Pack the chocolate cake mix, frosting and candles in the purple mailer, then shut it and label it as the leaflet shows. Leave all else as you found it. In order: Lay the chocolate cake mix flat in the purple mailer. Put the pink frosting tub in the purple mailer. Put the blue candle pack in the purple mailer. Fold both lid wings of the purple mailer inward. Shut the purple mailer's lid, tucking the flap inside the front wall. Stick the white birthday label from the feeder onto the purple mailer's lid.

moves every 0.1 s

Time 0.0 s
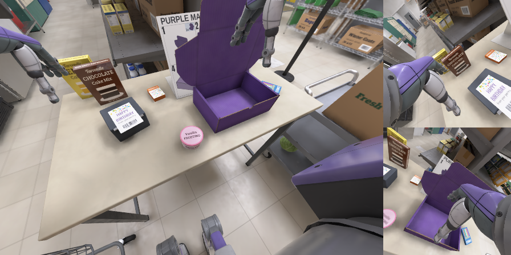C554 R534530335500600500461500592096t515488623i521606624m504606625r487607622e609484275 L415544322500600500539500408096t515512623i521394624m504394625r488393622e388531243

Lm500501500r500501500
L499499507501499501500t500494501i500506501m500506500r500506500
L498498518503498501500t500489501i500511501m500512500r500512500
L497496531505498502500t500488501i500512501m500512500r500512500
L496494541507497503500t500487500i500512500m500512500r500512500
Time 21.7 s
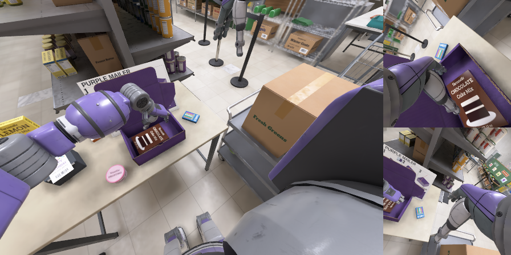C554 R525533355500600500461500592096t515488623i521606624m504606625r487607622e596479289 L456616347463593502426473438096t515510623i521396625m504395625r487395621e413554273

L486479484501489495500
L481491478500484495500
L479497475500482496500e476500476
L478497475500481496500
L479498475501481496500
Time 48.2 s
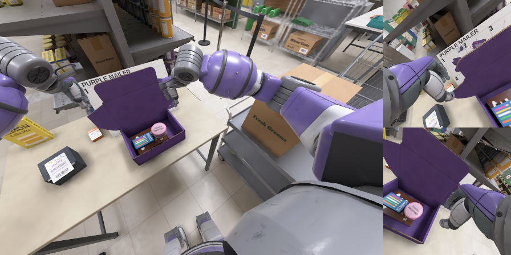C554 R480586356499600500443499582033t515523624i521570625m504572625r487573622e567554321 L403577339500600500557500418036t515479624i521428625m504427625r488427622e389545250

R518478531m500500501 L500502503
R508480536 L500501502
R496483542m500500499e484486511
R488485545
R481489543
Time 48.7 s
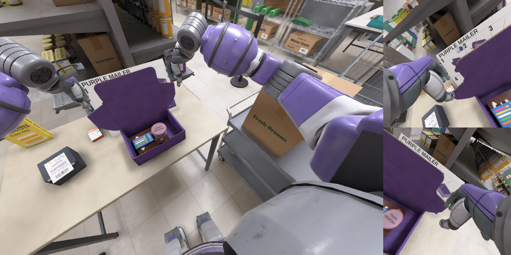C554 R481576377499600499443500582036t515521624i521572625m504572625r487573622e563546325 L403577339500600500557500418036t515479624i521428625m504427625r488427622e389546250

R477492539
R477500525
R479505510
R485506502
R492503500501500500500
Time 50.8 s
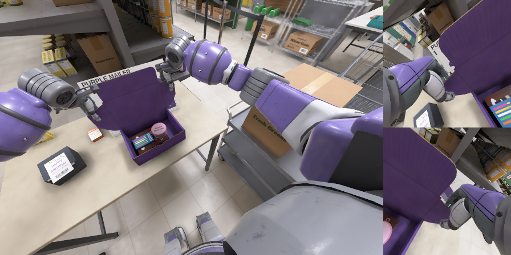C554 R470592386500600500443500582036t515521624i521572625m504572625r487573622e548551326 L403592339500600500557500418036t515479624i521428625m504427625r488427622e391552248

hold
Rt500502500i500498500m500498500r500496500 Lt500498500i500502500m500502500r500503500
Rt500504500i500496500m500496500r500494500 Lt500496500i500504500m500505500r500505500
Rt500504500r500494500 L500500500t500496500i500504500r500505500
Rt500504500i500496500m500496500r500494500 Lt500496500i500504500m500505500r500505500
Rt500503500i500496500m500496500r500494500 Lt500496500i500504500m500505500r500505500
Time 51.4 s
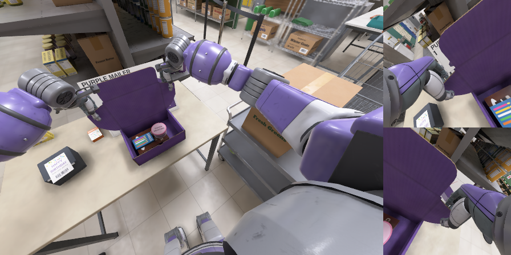C554 R470592386500600500443500582027t515525624i521568625m504568625r487566622e548551326 L403592339500600500557500418027t515475624i521433625m504432625r488433622e391552248

Rt500503500i500496500m500496500r500494500 Li500504500m500505500r500505500
Rt500503500i500496500m500496500r500494500 Lt500496500i500504500m500505500r500505500
Rt500504500i500496500m500496500r500494499 Lt500496500i500504500m500505500r500505500
Rt500504500i500496500m500496500r500494499 Li500504500m500505500r500505500
Rt500504500i500496500m500496500r500494500 Lt499496500i500505500m500505500r500505500
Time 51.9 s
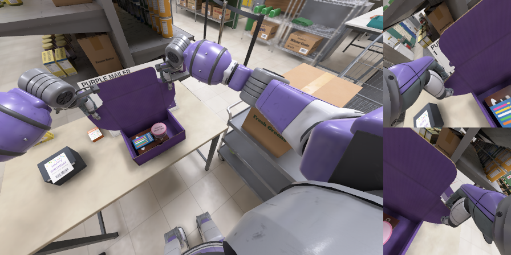C554 R470592386500600500443500582016t515531624i521561625m504562625r487556621e548551326 L403592339500600500557500418014t516469624i521439625m504440625r488441622e391552248

Rt500504500i500496500m500496500r500495500 Lt499496500i500505500m500505500r500505500
Rt500504500i500496500m500496500 Lt500496500i500505500m500505500r500505500
Rt500504500i500496500m500496500 Lt500496500i500505500m500505500r500505500
Rt500504500i500495500m500496500 Lt500496500i500505500m500504500
Rt499504500i500495500m500496500 Lt500496500i500505500m500503500
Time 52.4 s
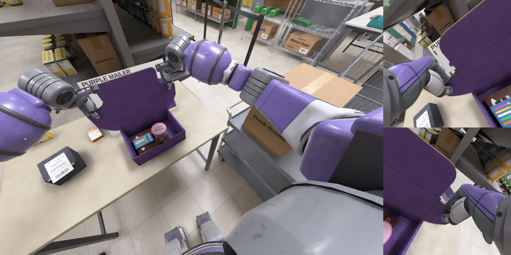C554 R470592386500600500443500582004t516536624i521555625m504555625r487551622e548551326 L403592339500600500557500418002t515464624i521447626m504448626r488448622e391552248

Rt499499500i500495500m500495500 Lt500496499i500502499m500501499r500504500
Rt500504499i500498499m500500499 Lt501488496i500505497m500503498
Rt501512496i499495497m500499499r501498499 Lt502480492i499509495m500505497r501504498
Rt502521492i499492495m500497497r501497499 Lt502479491m500505497r501505498
Rt502520492i499489495 Li499510496m501506497r501505498
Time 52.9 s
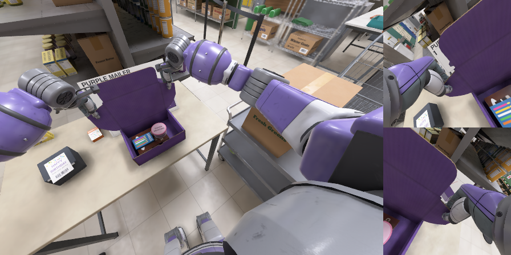C554 R470592386500600500443500582000t515539624i521553625m504553624r488552622e548551326 L403592339500600499557500418000t515461624i520448625m504449625r488450622e391552248

Ri499488495m500496498 L500499500500499500500i499511496r500504498e499496500
R500499499499504499500r500496498 L501499499500495499500r501504498
R501500498498509499500 L502500498499491499500
R502500496497513498500e496497502 L503500497497487498500
R502499495497516498500e494496502 L504500496497483497500
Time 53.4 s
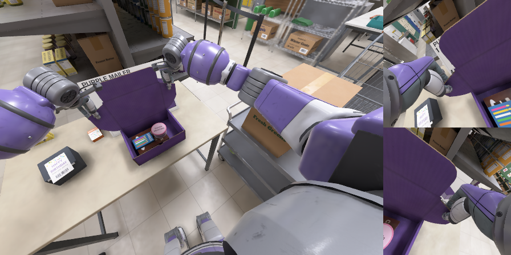C554 R471592385501600497453503588000t515539624i521552625m504552624r487551621e547550326 L404592338502600498567497425000t515462624i519449625m505449625r488450622e392552250

R502499495497518498500 L505500496497482497500
R502499494496519499500 L505499496497481497500
R501500494496519499500 L505500497497481497500
R501500494496519499500 L506500497498482496500
R500499493495519499500 L506499497498481496500t503479492i501508496
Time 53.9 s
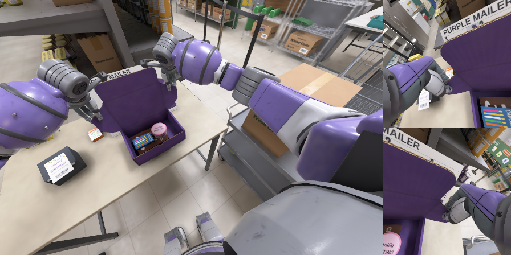C554 R472592382501600490485510598000t515539624i521552625m504553624r487552622e541550326 L407592336510599495587489452000t514462624i519450625m505449625r488449622e396553256

R500499493495518500500i499490496 L506499498498481496500
R499499492496518501500 L507499498499481496500
R499500492496519501500 L508500497500481496500
R499500490495519501500 L509500497500481495500e507499509
R499501489495518502500 L510501497500482495500e505498508
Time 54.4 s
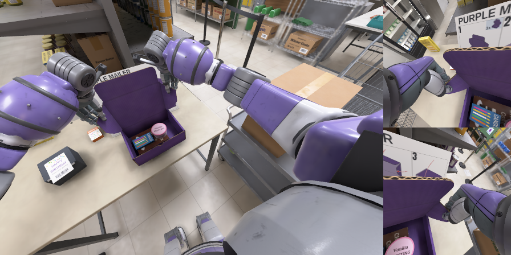C554 R472592378496598482519518596000t515539624i520553625m504553624r487551621e535551325 L410592334519598498597481485000t515462624i522449625m505449625r488450622e401555262

R498502487496517504500 L512501497502482495500e505503504
R498503484496517506500 L515502495505482494500
R498504481497516508500i500488495e507510496 L518504494507484495500
R499506479499516510500 L519506493509485496500i498511496e503513493
R501509478502513512500 L520508491512487498500e500515488
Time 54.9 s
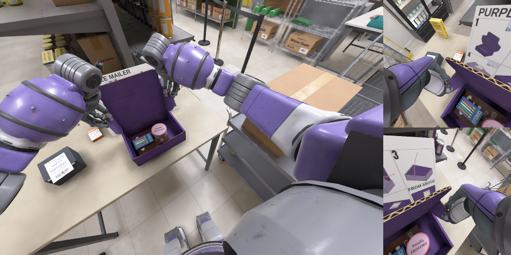C554 R472593370478596483546526585000t517539624i522555626m504551623r488548620e538555324 L418593332524596515596474514000t517461624i521446625m505449625r488453621e403559261

R503512477505510513500t499518493r500500501 L520511489514489500500
R504514478507508514500 L518513487515491502500
R505516479509507514500 L516515485516492504500t500481492m500505498
R506519480510507514500 L515518485516493505500
R507521481510506513500m500499500r500499499 L514520485516494505500
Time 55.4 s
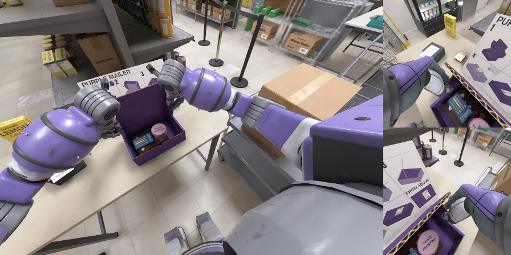C554 R475598361454589505555524580000t517539624i522555626m504551623r488548621e553568316 L425599326512589545594475524000t517462624i520446626m505449625r488454620e403569251

R507523482511505513500 L512522486516494505500
R507525483511505514500t498514495i498490496r500499500 L512524486517494506500t499480492i500514494
R508526485512504513500t499505499i499497499m500499500r500501501e529517474 L511525486517495507500e509523476
R508527487513503512500t501500500i500501500m500500499 L509525487515497507500i500512495e514525473
R506523491510501509500t501499499i501502500m500501499r500502500 L506520490511499506500e513521476
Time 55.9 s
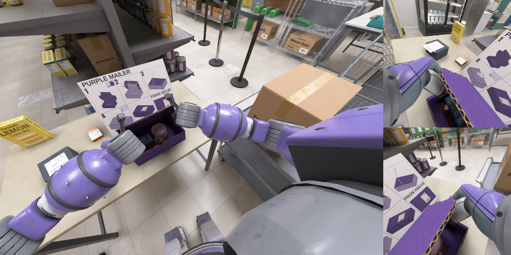C554 R480609354437572530559519579001t516537625i522555626m504551624r488548621e568579303 L430610319494572569594481528000t516462624i522447625m505449625r488453621e408581239

R504516494507500505500t501499499i501503500m500502499r500503500 L504515494508500505500e509514483
R502510497505499502500t500498500i500503500m500503500r500503500 L503510497505501503500e506508489
R501506498503499501500t500494500i500507500m500507501r499509501 L502506499e505506491
R500503499501500501500t499489501i499511500m500514502r498522502 L501503500501501500500e505505493
Rt498487501i499513500m500519502r501523500 L501502500e505505494
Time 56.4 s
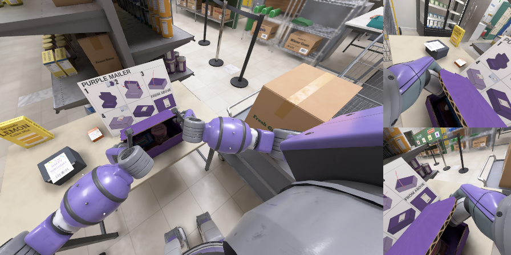C554 R482614352433566535558515580016t517531624i522563626m504560624r486560622e572581298 L431614317489565575595484527000t516462624i522447625m505449625r488453621e412586233

Rt498491500m500512501r501513499 L501502500r500503498
Ri499504500r501503499
hold
hold
R504496495501497498500
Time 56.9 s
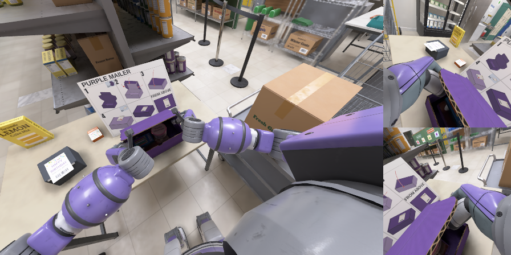C554 R481614352433566535558515580035t515522624i521572626m504572625r487573621e572581298 L431614317489565575595484527000t516462624i522448625m505449625r488453620e413587232

R508490490502494496500t500497500i500502500m500502500r500502500
R511485485503491494500t500491500i500508500m500508500r500508500
R514481485504489492500t500486500i500513500m500513500r500513500
R518478500501487490500t500483500i500516500m500516500r500516500
R521476517497486489500t500483500i500517500m501517500r500517500
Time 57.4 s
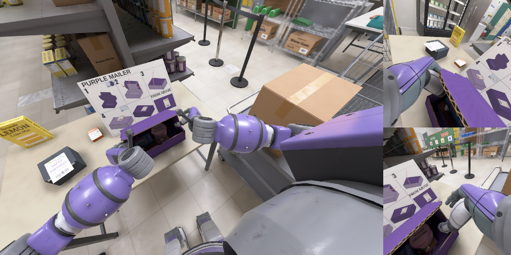C554 R488606347437573527544505589062t515509624i521585626m503585625r487586622e582573300 L431614317489565575595484527000t516462624i522448625m505449625r488453620e413587232

R523474528495486488500t500483500i500517500m501517500r500514500e523458519
R523474530495486488500t500486499i500510500m500513500r500513500e519458517
R522476529496486488500i500507499e514463513
R519478526497486488500r500505500
R512480518497486488500m500501500
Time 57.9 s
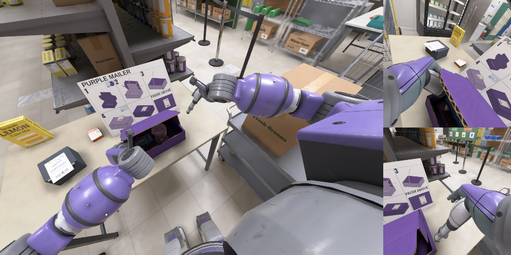C554 R500593361451587506521505598096t515490624i521604625m504604625r487604622e591553308 L431614317489565575595484527000t516462624i522447625m505449625r488453620e413587232

R505484510497485489500
R499488502498484490500
R494491496499484490500
R491492493500484490500
R490492492500483490500
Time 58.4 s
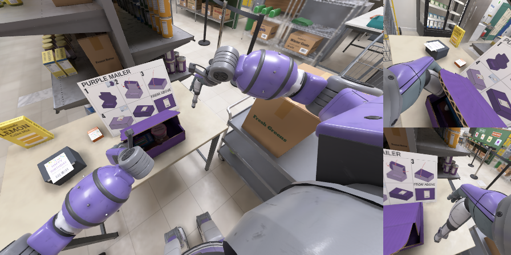C554 R500587361469595492492506600096t515489623i521604625m504604625r487605622e588548313 L431614317489565575595484527000t516462624i522448625m505449625r488453620e413587232

R491492492501484490500 Lt499480492r501504498
R491492492501484490500
R489492489502485491500
R485491484503485491500
R479491476503487492500
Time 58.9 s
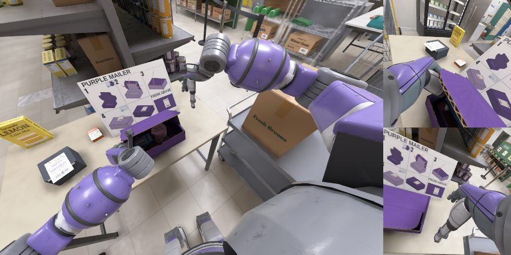C554 R495582355489599489465507593096t515489623i521604625m504604625r487605622e581546318 L431614317489565575595484527000t516462624i522447625m505449625r488453620e413587232

R474492468503490493500e477498513
R472494465503493494500
R473498466503494495500
R479506474503496497500
R483515481502497498500
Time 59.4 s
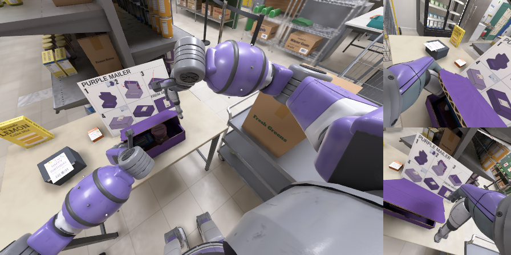C554 R482581338501600494453505588096t515489623i521604625m504604625r487605622e568547323 L431614317489565575595484527000t516462624i522448625m505449625r488453620e413587232

R488521488
R490524491501500500500
R491524493
R491524493501499500500
R493520494501499500500
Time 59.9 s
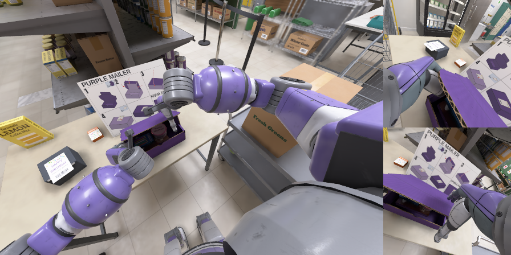C554 R476593333502600496452504588096t515489623i521604625m504604625r487605622e562555322 L431614317489565575595484527000t516462624i522447625m505449625r488453620e413587232

R494515495
R497508498
hold
Lt498480492i497512495m500504498r501505498
hold
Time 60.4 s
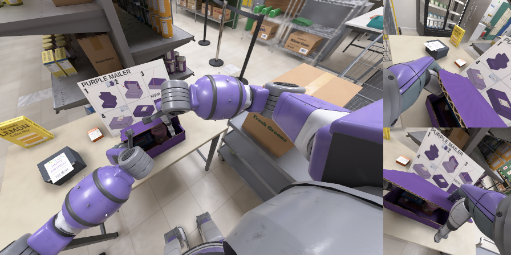C554 R475597332502600497452503587096t515489623i521604625m504605625r487605622e561557321 L431614317489565575595484527000t516462624i522447625m505449625r488453620e413587232

Lt498485494i499509496m500503498r501504498
Lt500495499i501503499m500501500r500501499
Lt501500500i502500500m500499500r500499500
Lt501501500i501499500r500498500
Lt500501500i501498500m500498500r500498500
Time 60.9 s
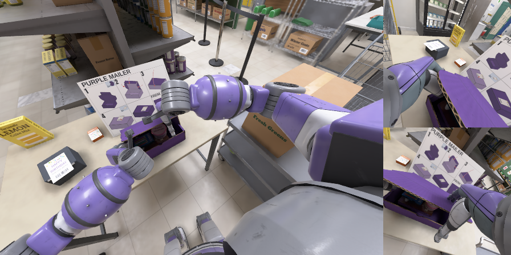C554 R475597332502600497452504587096t515489623i521604625m504605625r487605622e561557321 L431614316490565575595484527003t516464624i522446625m505447625r488452621e413587232

Lt500502500i500498500m500497500r500497500
Lt500505500i500493500m500492500r500493500
Lt500509500i500487500m500486500r499486501
Rm501499500 Lt499507500i500487499m500489500r499487501
Lt499504500i499494500m500494500r500488500
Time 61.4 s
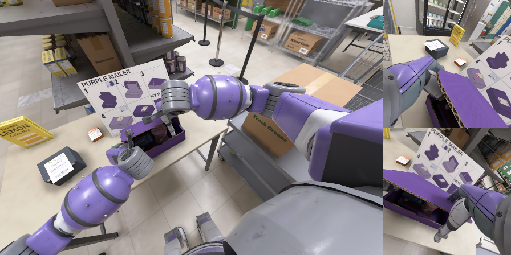C554 R475597332502600497452504587096t515489623i521604625m504605625r487605622e561557321 L431614317491565575595484526025t515472625i522432625m504434625r487437621e413587232

Li499500500m500499500r500494500
Rm500499500 Lr500498500
L500500499t500502500i500499500m500498500r500498500
L503496494499502501500t500505500i500495500m500495500r500495500e503503494
L506490488499503501500e505506488
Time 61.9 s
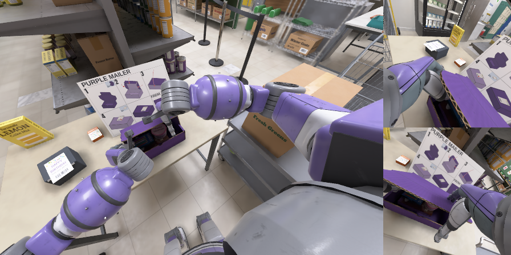C554 R475597332502600497452504587096t515489623i521604625m504604625r487605622e561557321 L432613315491566575596485525031t515476625i521430625m504430625r487430621e413588231

L509485483499504501500e507508483
L508483480497506502500t500496500i500503500m500503500r500503500e507508481
L500485483493508502500i500505500m500505500r500504500e501504482
L491489487490510502500r500504500e493498485
R500500500m499499501 L485491490488511502500t501494499m500501500e484491490
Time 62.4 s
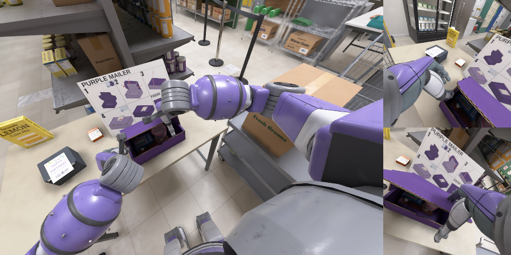C554 R475597332502600497452504587096t515489623i521604625m504605625r487605622e561557321 L432606306500574567599489512025t515473625i521433625m504433625r487432621e414590222

L482492492487512503500t500499500
L483492495487513504500t500501500
L484493498487514504500t500499500i500502500m500503500r500502500
Rm500499500 L486494503488514504500t500496500i500504500m500505500r500504500
L488495508490515505500i500505500m500505500r500504500
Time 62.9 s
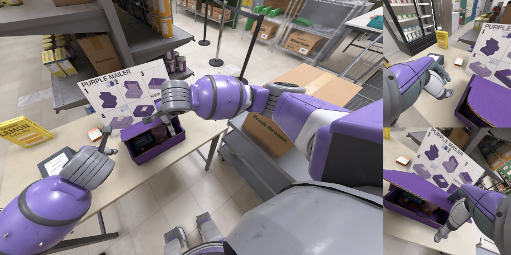C554 R475597332502600497452503587096t515489623i521604625m504605626r487605622e561557321 L424602304508588547599497489019t515469624i521436625m504436625r487435621e403581221

L490496512491515505500t500496500i500505500m500505500r500504500
L491496515492516505500t500496500i500505500m500505500r500504500
L492495518493516505500t500496500i500505500m500505500r500504500e488485511
L493496519493516506500t500496500i500505500m500505500r500504500e489485512
Rm500499500 L494497519494517506500t500496500i500505500m500505500r500505500
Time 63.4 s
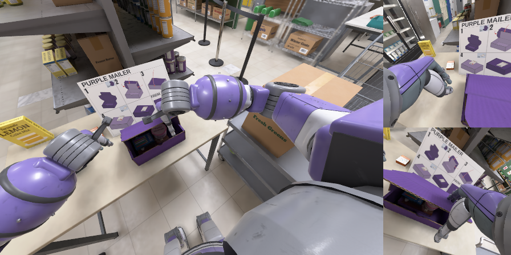C554 R475597332502600497452503587096t515489623i521604625m504604625r487605622e561557321 L420601313510595531591503460005t515464624i521444625m504444626r487442621e396574226

L494497519494517506500t500496500i500505500m500505500r500505500
L493497519495517507500t500496500i500505500m500505500r500505500
L494496519496517507500t499496500r500505500
L495497520496517507500t500498499m500501499
L495498520496517507500t501491497i499507498m500503499
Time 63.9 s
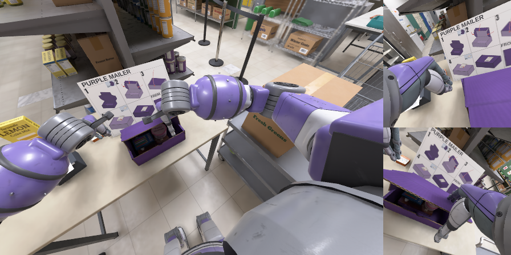C554 R475597332502600497452504587096t515489623i521604625m504605625r487605622e561557321 L416599323505598519573509432000t515459624i521448626m505449625r487449621e393568232

L497500520497517507500t502483494i499511496m500505498
L499502521497517506500t502483494m500505498
L502505524497518505500t501493498i499505498m500501499
L505508526498519504500t500499500i499502499m500499500
R500503498 L508511527498519502500t500499499e503495517
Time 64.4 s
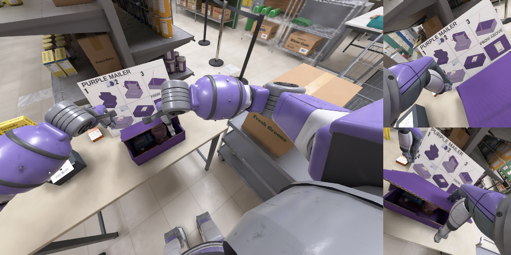C554 R475597332502600497452503587096t515489623i521604625m504605625r487605622e561557321 L417602335501599512545511411000t515458624i522448626m504450625r487449621e394565239

R500506496 L510514529497519501500m500501500
R501510493m501498500 L512516531497518501500t500497499
R500513492e500504498 L513518532497518501500
R500514491500500500500 L513519531497519501500
R500513491 L513518531497519501500m500501499
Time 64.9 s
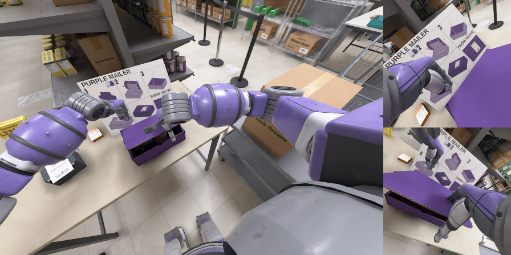C554 R475603328502600498452503588096t515489623i521604625m504605625r487605622e561559320 L423611352502600505511505401000t515458624i522448626m504450625r487449621e399563252

R500513491 L514518531496519501500
R499513492 L515519530497519502500
R499512493 L514520526498518502500
R499513494m500498501 L512522519499517501500
R498513494 L510525513500517501500
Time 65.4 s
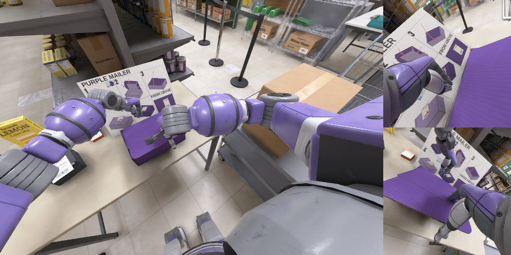C554 R474609324502600498452503588096t515489623i521604625m504605625r487605622e560563318 L430621364501600500481500402000t514458624i522448626m504450625r487449621e413561269

R496512495 L509526507500516501500
R496513496m501498501 L509523502500513500500
R496512497 L508517499500510500500
R497510497 L506510497
R497508498 L504503496
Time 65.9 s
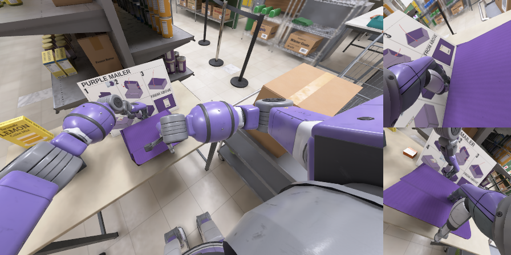C554 R473615322502600498452503588096t515489623i521604625m504604626r487605622e559567316 L435631366500600500461500408000t514458624i522448626m504450625r487449621e422563274

R498505499
L501501498500500500500
Rm501500500
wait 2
R498501503
R496502505m500500499
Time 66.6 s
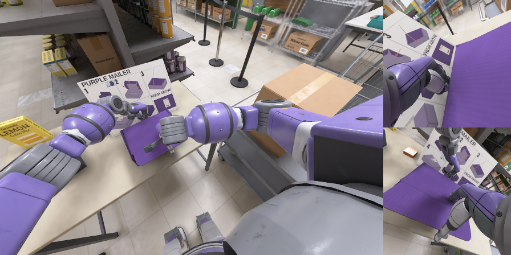C554 R472616323502600497452503588096t515489623i521604625m505603626r487605622e558567316 L435631365500600500460500408000t514457624i522448626m504450625r487449621e422563273

R496503506e496497503
R497503505501500500500
R499501503505500504500t501503501m500502500 Li499504499
R500498501510500508500t501505502
R501495500513500509500t501508502
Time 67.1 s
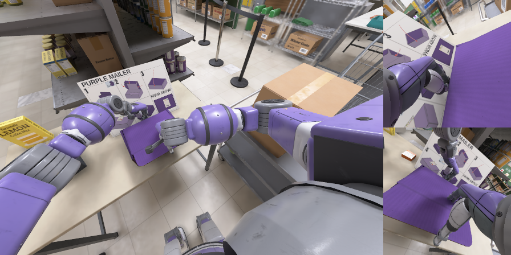C554 R471616324497600505452494587096t515484621i521604625m504604625r487605622e559568315 L435631365500600500460500408000t513457624i521448626m504450625r487449621e421563273

R500493501514501509500t501509503 Li500503499m500501500
R499491501514501509500t501511504 Lt502498499
R498489503513500509500t501513505 Lt502499499
R497489505512500509500t502515505
R496489507511500508500t503517505e503500498 Lt502498499
